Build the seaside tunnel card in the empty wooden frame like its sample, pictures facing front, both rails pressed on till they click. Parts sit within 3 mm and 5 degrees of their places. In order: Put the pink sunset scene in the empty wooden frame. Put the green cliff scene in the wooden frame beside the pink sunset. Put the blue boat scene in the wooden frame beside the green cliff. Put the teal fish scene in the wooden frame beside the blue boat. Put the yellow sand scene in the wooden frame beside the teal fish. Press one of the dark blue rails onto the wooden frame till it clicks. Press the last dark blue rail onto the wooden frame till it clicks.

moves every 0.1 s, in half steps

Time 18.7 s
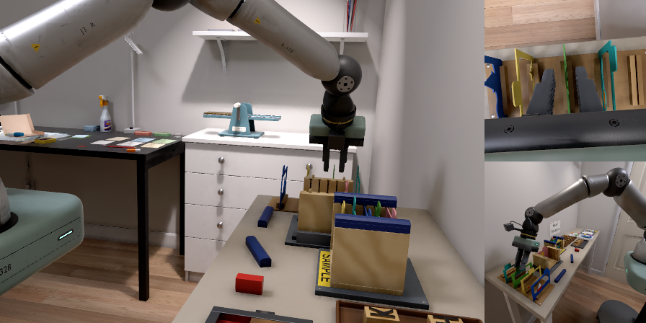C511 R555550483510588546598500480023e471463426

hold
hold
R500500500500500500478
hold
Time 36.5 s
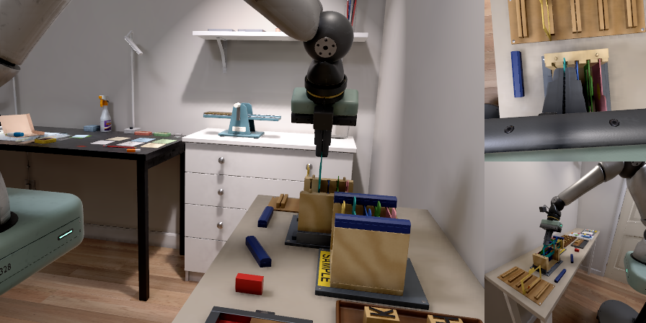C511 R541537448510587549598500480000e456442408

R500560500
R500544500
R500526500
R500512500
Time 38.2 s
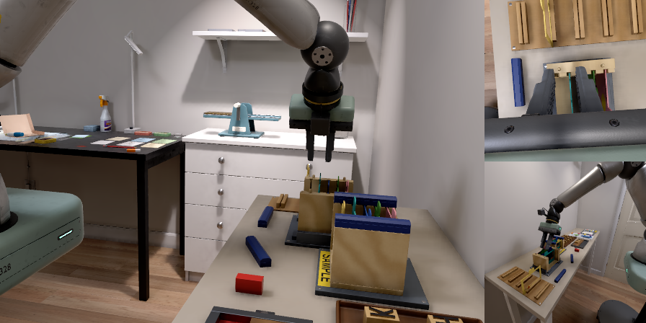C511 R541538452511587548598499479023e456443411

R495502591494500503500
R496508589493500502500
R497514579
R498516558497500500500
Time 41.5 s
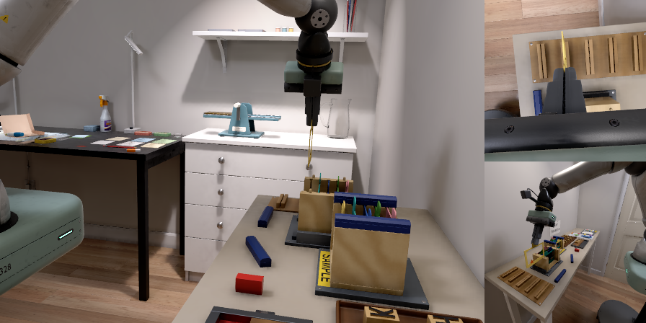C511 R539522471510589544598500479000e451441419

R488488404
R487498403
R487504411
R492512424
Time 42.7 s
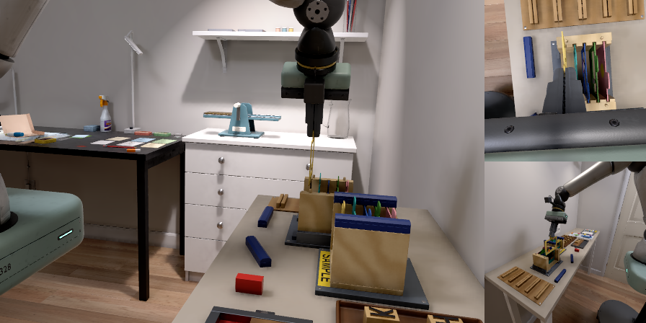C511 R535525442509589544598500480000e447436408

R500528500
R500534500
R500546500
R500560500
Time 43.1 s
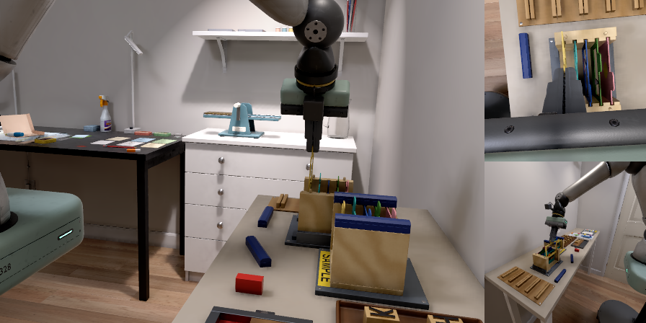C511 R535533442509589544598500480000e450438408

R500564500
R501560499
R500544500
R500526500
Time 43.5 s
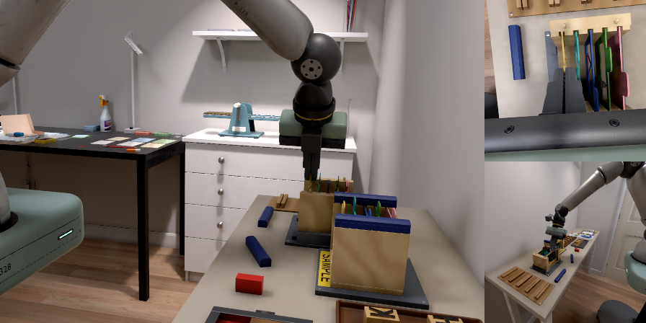C511 R535546442509589544598500480000e456442408

R500510500
hold
hold
R500502500500500500510
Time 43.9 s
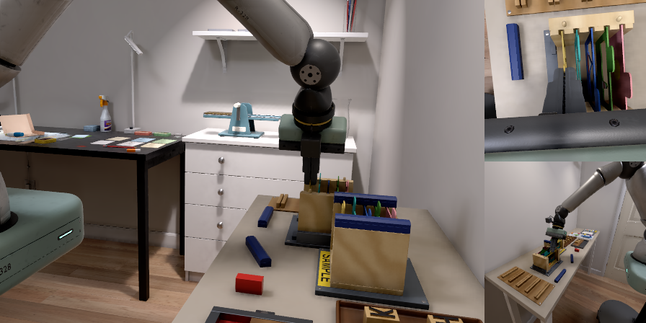C511 R535547442509589544598500480000e456442408

hold
hold
hold
R500492500499498499500
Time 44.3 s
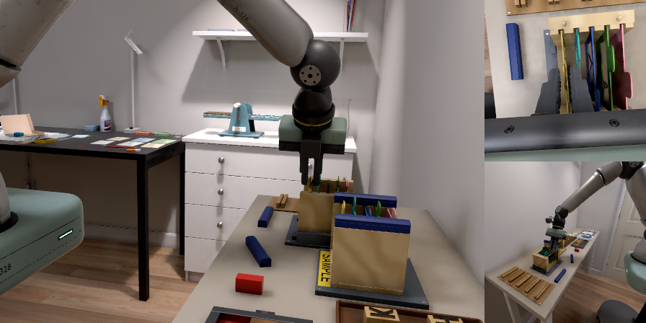C511 R535547442509590544598500480011e456442408

R500482500
R497472503497494494500
R490464507494486489500
R478470515489478482540
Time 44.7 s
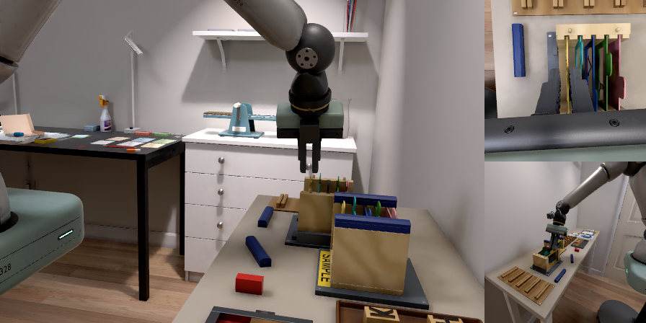C511 R534542442511590542599495485011e452439408

R467484524486470474540
R460494531483466468540
R459498533480464465540
R457500534479462467540
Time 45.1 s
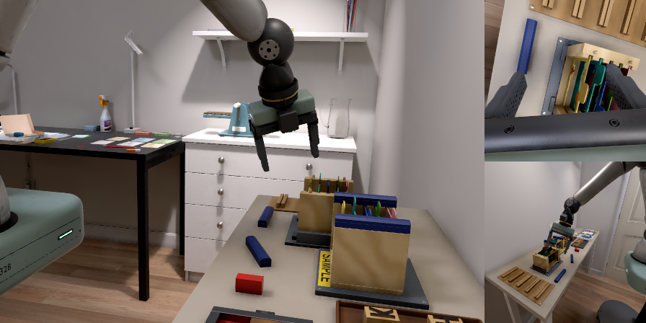C511 R525540450524591534594469516099e442433410

R456500533475460471518
R457504528471460476500
R461508527468460478500
R470516521467460483500
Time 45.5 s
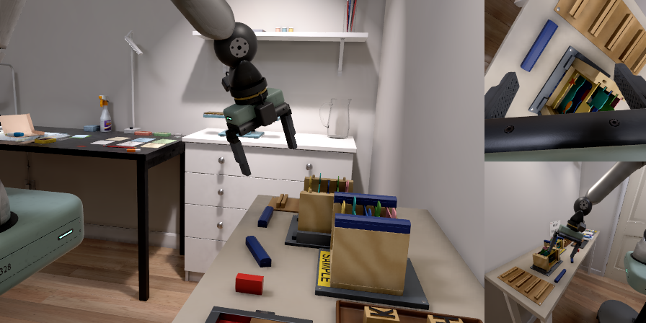C511 R516541456532592522576461551106e433430414

R474524516466460487500
R481532512466460490500
R486538509466460490500
R492544503464458491500
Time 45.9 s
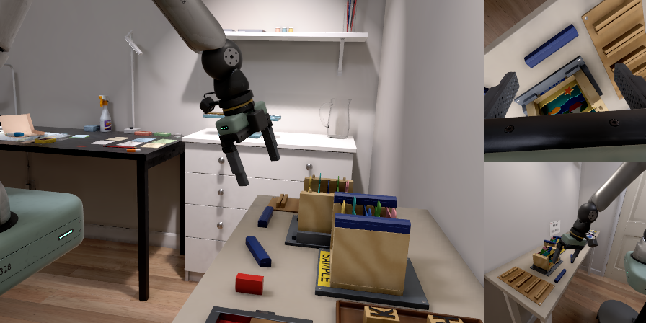C511 R512548458535593508552473581106e431431423

R496550502464458494500
R501552499466462496500
R504550496467466497500
R504540496474474498500
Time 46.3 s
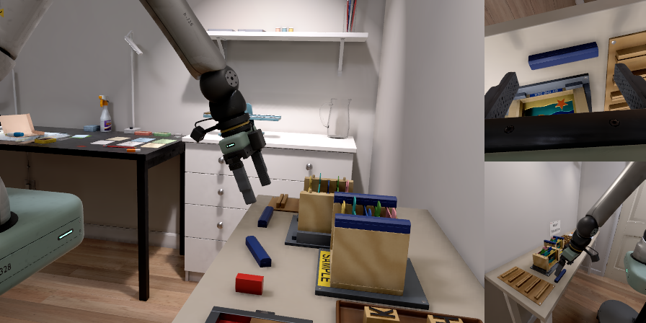C511 R512558458537593496529492595106e434437434

R503526497484482499500
R501514499492490500500
hold
hold
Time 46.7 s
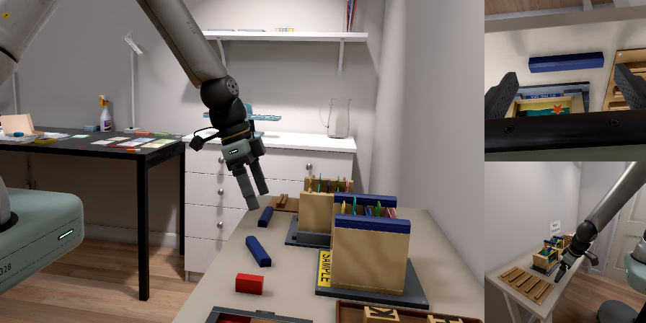C511 R513562457538592492520500598106e435440438

hold
hold
R507508498500500500497
R513516498500500500497
R518526498
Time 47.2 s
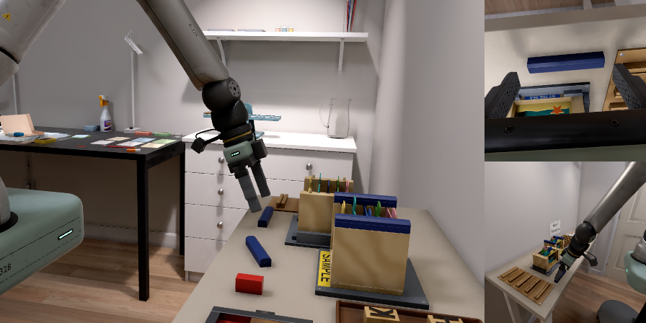C511 R514563457538592492520500598103e437441439

R517532497
R511530497
R506522500
R501512499
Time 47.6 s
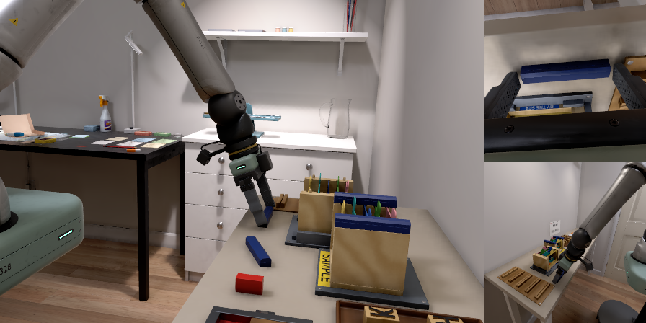C511 R517570457538592492520500598103e441445442

R500504500501500499460
R500500500501498499460
R500500500500498500460
R500500500500500500490
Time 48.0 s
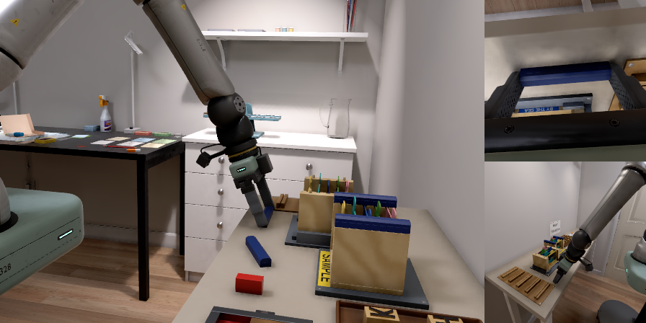C511 R517570457538592493520500598094e441445442

R500498500500500500490
R500488500500500500490
R500476500500496500500
R500464503500484500500
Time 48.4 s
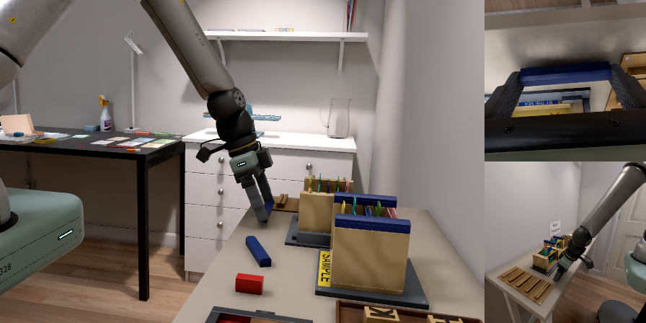C511 R517567457539592494517500599095e440443440

R500454503500470500500
R499442504500460500500
R499434504500452500500
R502432504499448501500
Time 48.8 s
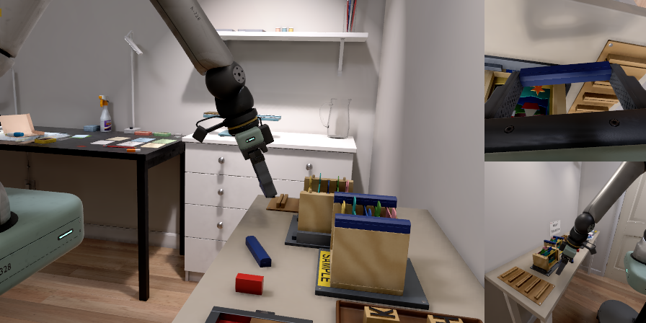C511 R517554458539592506485500599095e438436426

R506434503500446500500
R516444504500446500500
R524456501500446500500
R538470497501446501500
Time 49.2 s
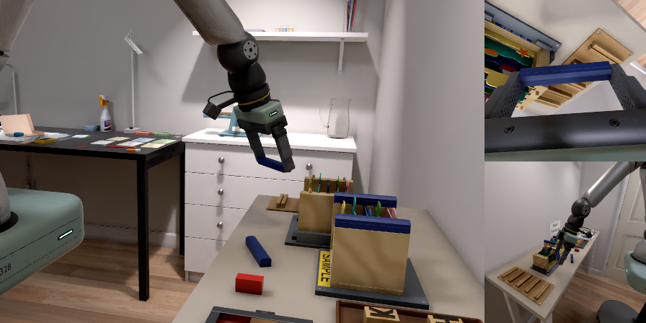C511 R521542458533592521446500584095e440432409

R549480494501446501500
R559490492500446500500
R563498491500444500500
R568500489500444500500
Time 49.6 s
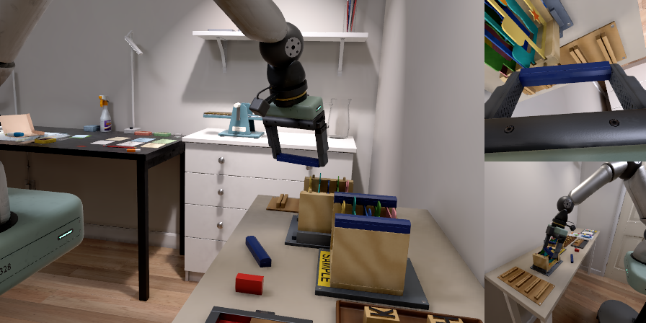C511 R534540456521592532417500555095e454439395

R566502488501448499500
R556508490501454499500
R548516490500460500500
R531520493500472500500
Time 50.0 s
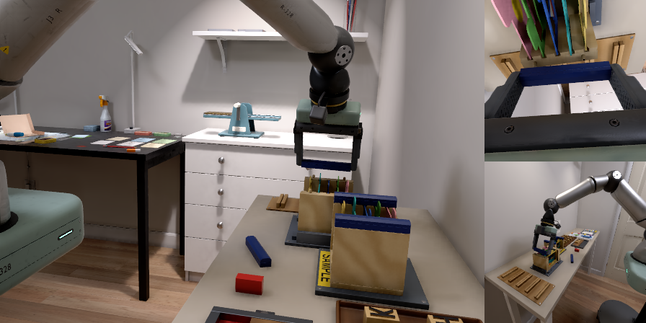C511 R546542454509592538403499525095e468453387

R513520498499484499500
R503512500
R501504501500498500500
hold
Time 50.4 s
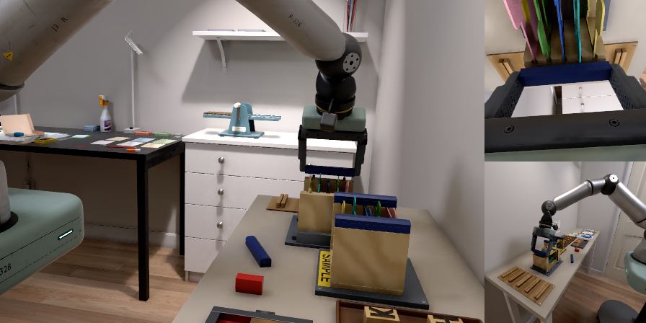C511 R546544454508592538402500520095e471456386

hold
hold
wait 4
R500506503
R500514506
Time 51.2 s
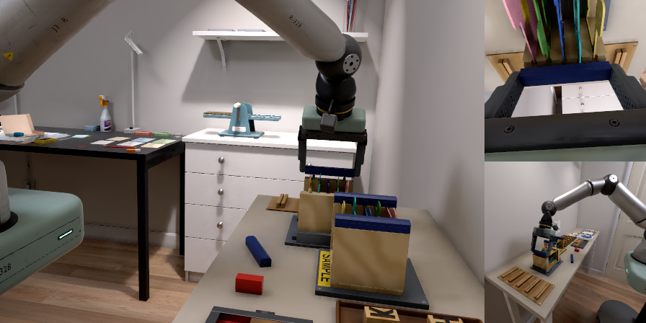C511 R546545455508592538402500520095e471457386

R500518503
R500520500
R500520500
R500524500
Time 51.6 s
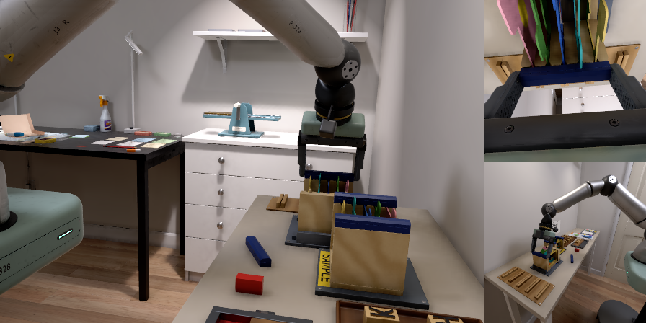C511 R546547455508592538402500520095e472458387

hold
hold
R500518500
R500510500
R500504500
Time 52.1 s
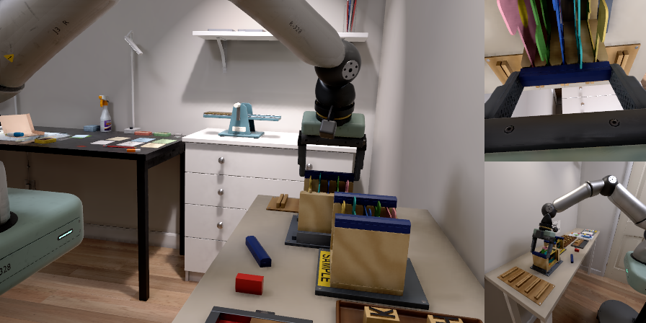C511 R546547455508592539402500520095e472458386

R500496500
hold
hold
hold
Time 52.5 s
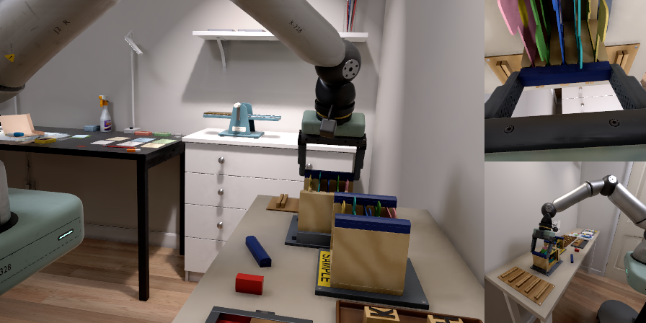C511 R546547455508592538402500520095e472458387

hold
hold
hold
hold
R499500499
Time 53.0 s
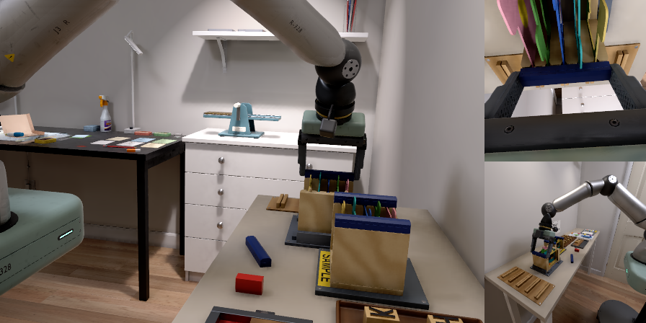C511 R546547455508592538402500520095e472457387

R499502499500500500512
hold
hold
R500502500
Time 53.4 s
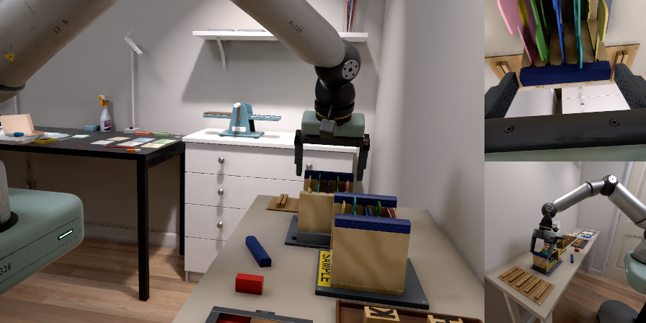C511 R546547455508592539402500520107e472457386

R500500500
R500490500
R499478499500502500500
R493468490500508500500
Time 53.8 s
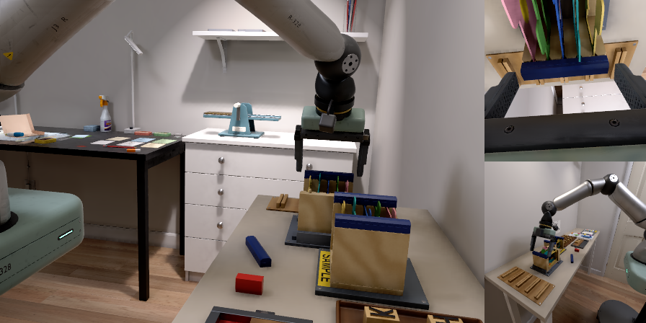C511 R546544454508592538402500522107e471456386

R482462481500512500500
R462472465500518500500
R447490448500524500500
R437498436500528500500
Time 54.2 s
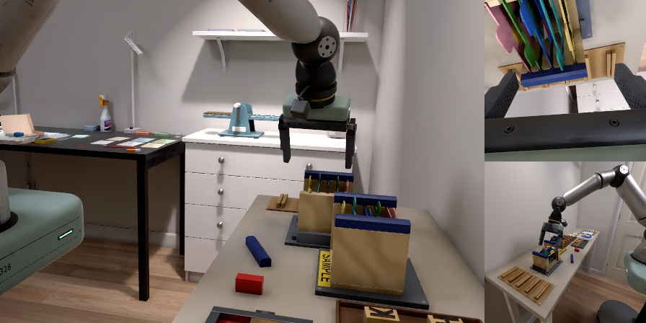C511 R537539445515592537407500537107e461446383

R431500430500530500500
R428500430500532500500
R428500430499532501500
R430502429499532501500
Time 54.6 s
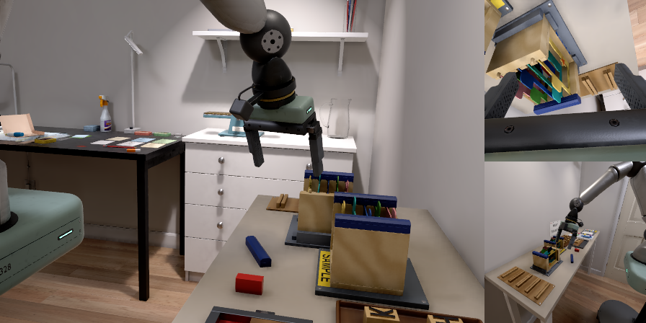C511 R523539432522592532417500556107e442434380

R430504429500536500500
R435516431500540500500
R444534440500546503500
R462554453500550503500
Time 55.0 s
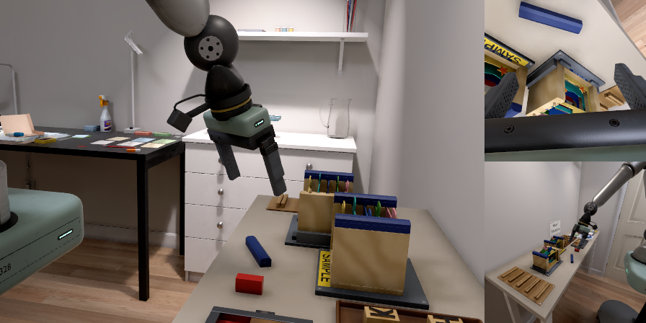C511 R508544415532592523442500582107e428427383

R479568467500550500500
R494570483499544499500
R503564491500538500500
R504548498500528500500
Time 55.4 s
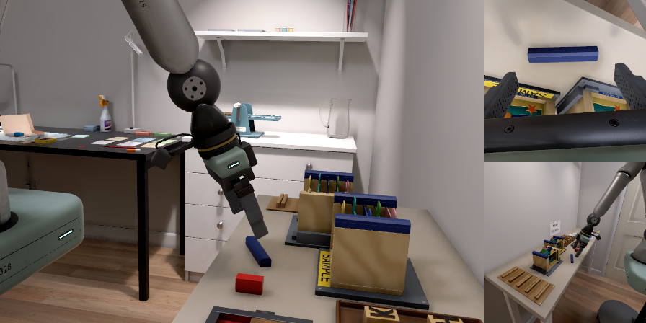C511 R507559412538592512471499596107e435429391

R503530497499518501500
R501514499
hold
hold
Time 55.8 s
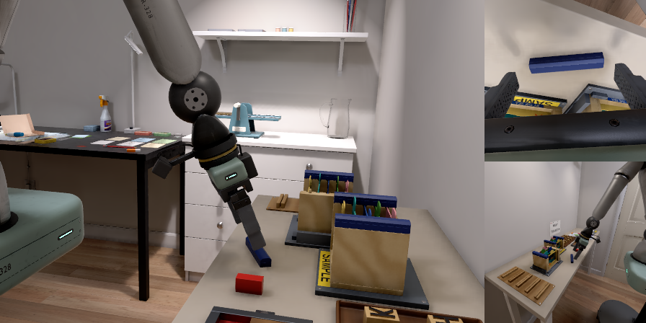C511 R507562412538592509476500597107e438430396

hold
R506506503500500500497
R513516504
R517526505
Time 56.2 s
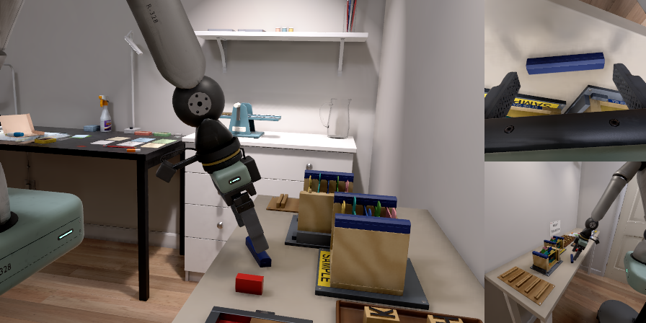C511 R509564412538592510476500597104e441432397

R517532505
R513530504
R506522503
R500512500
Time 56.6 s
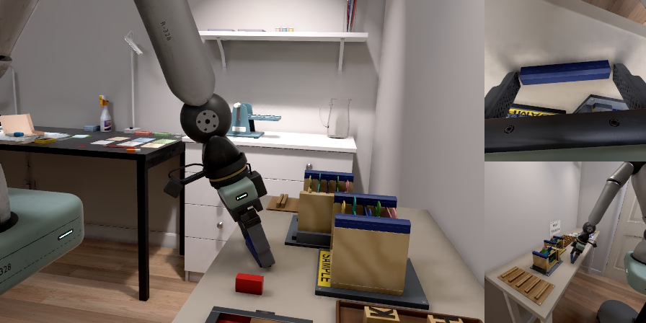C511 R511570413538592510476500597104e447435398

R500504500500500500460
R500500500500500500460
R500500500500500500460
R500500500500500500490
R500498500500500500490
